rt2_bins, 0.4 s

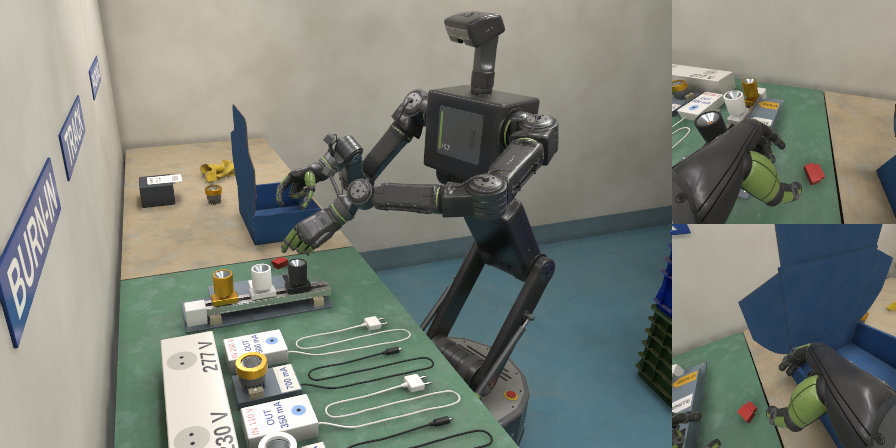R 563 -178 142, 62 33 -71, 48 -88 1, 55, tips 15 12 124, 24 81 125, 6 82 125, -10 41 66, -21 39 59. L 639 -45 87, 12 -61 -78, -98 -19 0, 36, tips 15 -12 125, 15 -82 125, 6 -44 75, -10 -41 66, -21 -39 60. Base. Camera 1321 1058 714, -54 -74 -40, -81 59 0

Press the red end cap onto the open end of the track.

0 128 128 128 128 128 128 109 128 128 128 128 128 128 128 128 128 128 128 128 128 128 128 130 117 115 128 128 128 172 128 125 128 128 131 128 128 128 127 128 128 128 128 128 127 128 128 128
